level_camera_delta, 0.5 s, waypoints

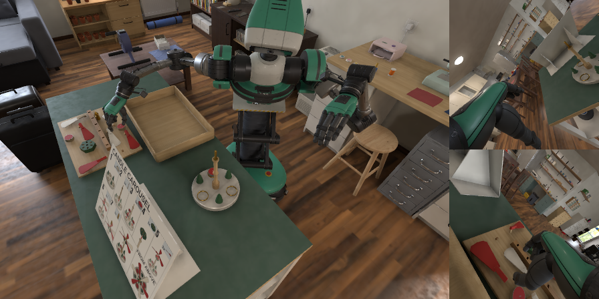R -470 751 812, -15 98 -11, -52 -18 -84, 32, tips 15 14 124, 15 79 125, 6 43 74, -10 40 66, -22 39 59. L 330 525 537, -9 90 -42, 70 35 62, 96, tips 15 12 123, 21 -106 124, 4 -106 125, -13 -107 122, -28 -104 102. Base. Camera 834, 2 74 67, 100 -2 0

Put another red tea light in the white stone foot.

R480520561514481485501t500501500i500500500m500500499r500500500l500500499 L500500500i500500500m500500500
